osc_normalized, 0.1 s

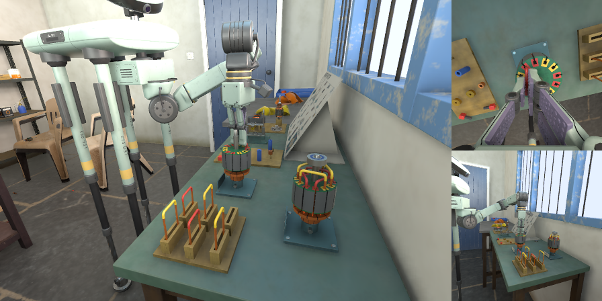R 610 -170 145, 0 -3 -100, -14 -99 3, 3. Base. Camera 822 -716 341, -40 84 -37, 91 41 -5

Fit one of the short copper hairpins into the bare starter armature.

[0.000, 0.000, 0.006, 0.000, 0.000, 0.000, 0.70, 0.000, 0.000, 0.000]
